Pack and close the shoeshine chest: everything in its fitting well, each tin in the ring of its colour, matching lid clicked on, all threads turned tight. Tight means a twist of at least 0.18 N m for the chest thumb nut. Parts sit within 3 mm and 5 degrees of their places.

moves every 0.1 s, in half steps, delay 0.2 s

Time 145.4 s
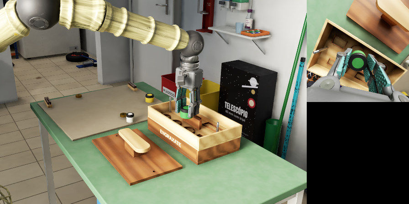C522 R532619534499600500427499568044e426527490

hold
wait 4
R499498502
hold
hold
R499512502
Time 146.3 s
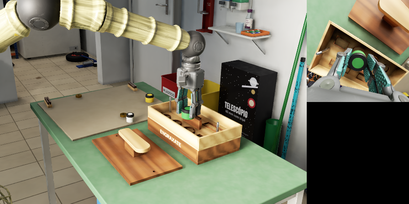C522 R532619534500600500427500568044e426527490

R499528502
R499542502
R499548502e510520498
R499542502e509520496
R498530500e508514498
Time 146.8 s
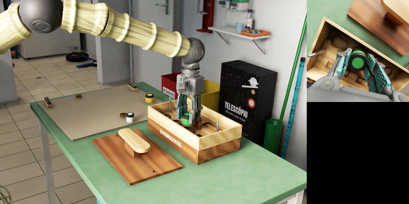C522 R532628535499600500427500568044e427531490

R498518500e504508499
R498512500e502506500
R498506500e502504500
hold
hold
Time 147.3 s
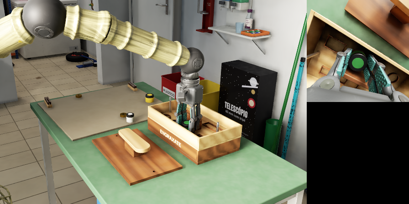C522 R532633534500600500427500568044e429533490

R500500502500502500513
hold
hold
R498498500
hold
